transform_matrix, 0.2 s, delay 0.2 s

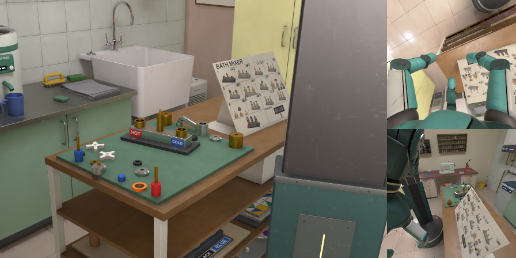R 684 -88 322, 0 0 -100, -19 98 0, 68, tips 0 -42 150, 36 21 150, -36 21 150. Base. Camera -985 116 568, 91 20 -35, 22 -97 4
matrix: -0.982 -0.191 0.001 0.684 -0.191 0.982 0.001 -0.088 -0.001 0.000 -1.000 0.322; gripper: 0.068; thumb: 0.000 -0.042 0.150; index: 0.036 0.021 0.150; middle: -0.036 0.021 0.150
base: 0.000 0.000 0.000

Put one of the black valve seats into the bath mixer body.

matrix: -0.982 -0.191 0.002 0.684 -0.191 0.982 0.001 -0.088 -0.002 0.000 -1.000 0.322; index: 0.037 0.021 0.150; middle: -0.037 0.021 0.150
base: 0.000 0.000 0.050
